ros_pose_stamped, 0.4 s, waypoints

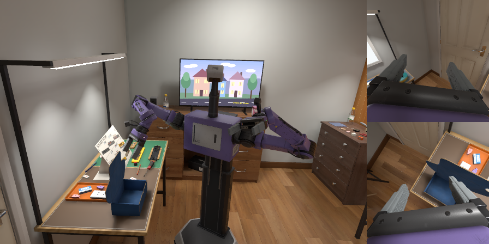R 548 -236 1154, 53 -19 -83, -34 -94 0, 94. L 498 325 1384, 98 -19 -7, -21 -93 -30, 94. Base. Camera 1295 550 1687, -81 -50 -32, -53 85 2
right_pose: {position: {x: 0.5484, y: -0.2359, z: 1.1536}, orientation: {x: 0.942, y: -0.166, z: 0.289, w: 0.050}}
right_gripper: {position: 0.0940}
left_pose: {position: {x: 0.4985, y: 0.3248, z: 1.3845}, orientation: {x: -0.709, y: 0.182, z: -0.681, w: 0.039}}
left_gripper: {position: 0.0940}
base: {forward: 0.0000, left: 0.0000, turn_left: 0.000}

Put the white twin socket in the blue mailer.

right_pose: {position: {x: 0.5479, y: -0.2368, z: 1.1535}, orientation: {x: 0.942, y: -0.165, z: 0.289, w: 0.054}}
left_pose: {position: {x: 0.4971, y: 0.3242, z: 1.3852}, orientation: {x: -0.708, y: 0.182, z: -0.681, w: 0.040}}
base: {forward: 0.0816, left: -0.0089, turn_left: -0.228}
